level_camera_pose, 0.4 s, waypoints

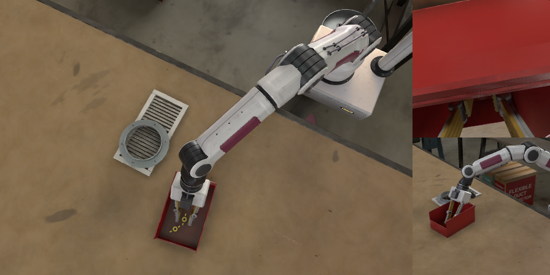R -56 957 -7, -14 84 -52, 97 1 -26, 28. Camera 985, 1 97 26, 100 -1 0
R486739248486584448597501474028

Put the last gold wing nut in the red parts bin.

R489719260486584448597500474028
